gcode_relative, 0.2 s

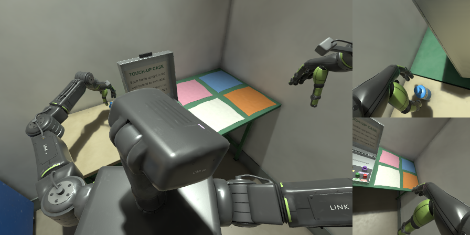R 316 -450 1197, 0 0 -100, 100 0 0, 96, tips 15 -12 123, 21 106 124, 4 106 125, -13 107 122, -28 104 102. L 671 346 902, 0 0 -100, -98 20 0, 62, tips 15 -9 124, 24 -86 126, 6 -86 125, -10 -40 66, -21 -39 60. Base. Camera -129 -58 1497, 73 1 -68, 1 -100 -1

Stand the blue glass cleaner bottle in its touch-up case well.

T2 G91 G1 X-0.1 Y-0.1 Z-0.9
